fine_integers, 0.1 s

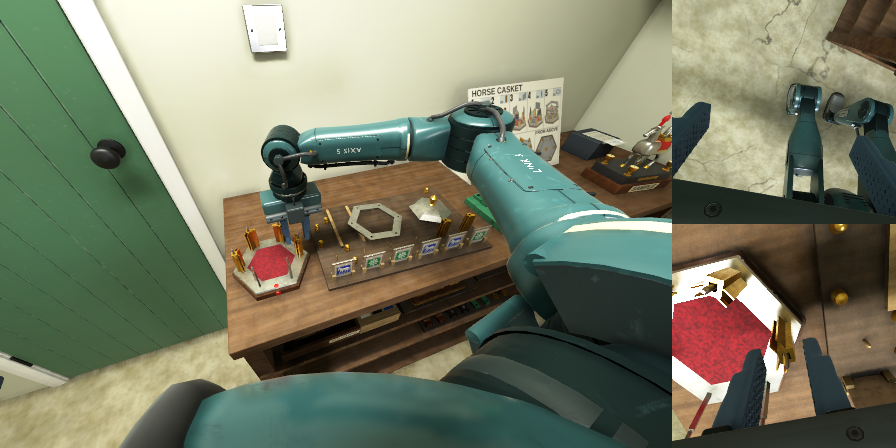R 476 -152 87, 0 0 -100, -17 -98 0, 31. L 304 263 233, 1 0 -100, 0 -100 0, 110. Base. Head -29 43. Camera 101 -41 484, 63 -36 -69, -49 -87 0
47644,-15163,8659,31289,-2753,-60,3066,30393,26259,23297,-31369,-9,-106,11000,0,0,0,-5138,7583

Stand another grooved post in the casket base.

47216,-16561,11997,31188,-3730,-57,3066,30386,26261,23297,-31368,-9,-107,11000,-18,-22,-1,-5129,7583
